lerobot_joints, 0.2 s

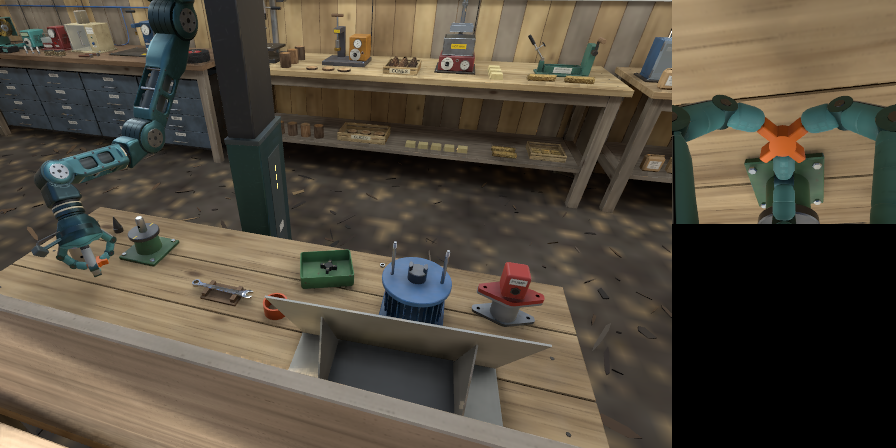R joints -75 31 65 35 -77 116, 152 504 67, 0 0 -100, 73 -69 0, 33, tips 0 -26 136, 21 12 136, -21 12 136. Torso joints 724. Base. Camera -580 1119 692, 14 -81 -56, -99 -17 -1
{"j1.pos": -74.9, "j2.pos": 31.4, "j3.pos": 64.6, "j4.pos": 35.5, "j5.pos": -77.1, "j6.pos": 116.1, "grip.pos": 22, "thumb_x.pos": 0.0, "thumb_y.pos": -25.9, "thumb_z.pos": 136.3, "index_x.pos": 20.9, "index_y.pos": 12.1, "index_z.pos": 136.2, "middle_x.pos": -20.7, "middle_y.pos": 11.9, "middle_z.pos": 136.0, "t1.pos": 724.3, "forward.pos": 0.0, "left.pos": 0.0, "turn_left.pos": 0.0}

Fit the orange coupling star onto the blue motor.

{"j1.pos": -74.9, "j2.pos": 31.5, "j3.pos": 64.3, "j4.pos": 35.5, "j5.pos": -76.9, "j6.pos": 116.0, "grip.pos": 12, "thumb_x.pos": 0.0, "thumb_y.pos": -19.0, "thumb_z.pos": 132.7, "index_x.pos": 10.6, "index_y.pos": 6.5, "index_z.pos": 129.9, "middle_x.pos": -10.4, "middle_y.pos": 6.4, "middle_z.pos": 129.8, "t1.pos": 749.7, "forward.pos": -0.1, "left.pos": 0.0, "turn_left.pos": 0.0}
